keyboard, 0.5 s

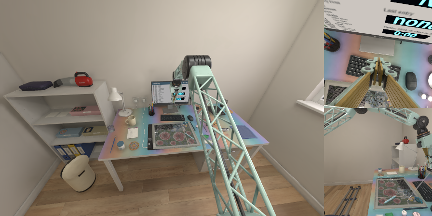R 135 633 1109, -3 95 31, 99 -1 10, 1. Base. Camera 1605, 0 55 83, 100 0 0

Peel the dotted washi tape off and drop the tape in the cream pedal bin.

> d4 r72 s12 z3
